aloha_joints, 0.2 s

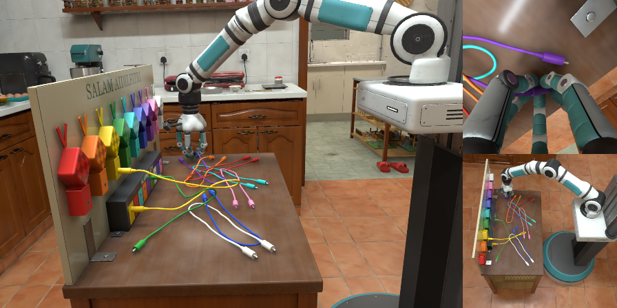R joints 27 65 64 -2 49 78, 666 -315 828, 1 -4 -100, -23 -97 4, 20, tips 0 -17 147, 14 -5 148, 14 19 147, -8 10 149, -17 -6 147. Torso joints 722. Base. Camera 515 908 1184, 1 -96 -28, -100 0 -4
[0.468, 1.128, 1.125, -0.043, 0.858, 1.359, 0.13, 0.000, -0.017, 0.147, 0.014, -0.005, 0.148, 0.014, 0.019, 0.147, -0.008, 0.010, 0.149, -0.017, -0.006, 0.147, 0.722, 0.000, 0.000, 0.000]

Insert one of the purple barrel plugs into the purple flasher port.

[0.464, 1.100, 1.159, -0.043, 0.852, 1.364, 0.02, 0.000, -0.008, 0.143, 0.005, -0.002, 0.142, 0.008, 0.012, 0.143, -0.002, 0.002, 0.142, -0.005, -0.001, 0.142, 0.722, 0.000, 0.000, 0.000]
